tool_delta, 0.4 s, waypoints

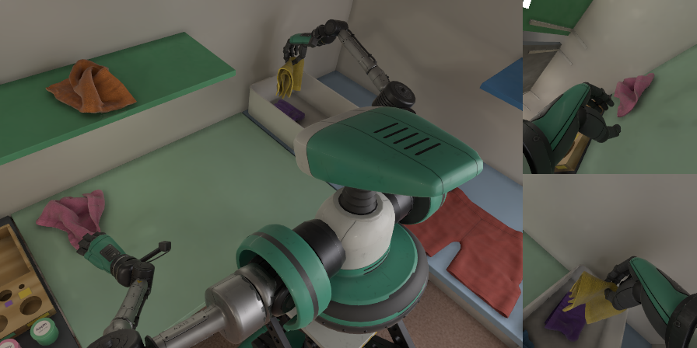R 178 747 1289, -14 99 10, -79 -17 59, 5, tips 13 42 121, 21 61 125, 4 62 125, -13 58 122, -28 59 110. L -352 947 578, -46 81 36, 66 58 -48, 39, tips 15 -19 124, 21 -74 126, 4 -74 126, -13 -74 122, -28 -77 109. Base. Camera 1015, 6 72 69, 100 -9 0

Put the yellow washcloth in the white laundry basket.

R482528591482498512495t504513495i499489497m500494498r500499500l500499500 L500500500500500500501t500500500i500501500m500500500r500500500l500500500 B500500500
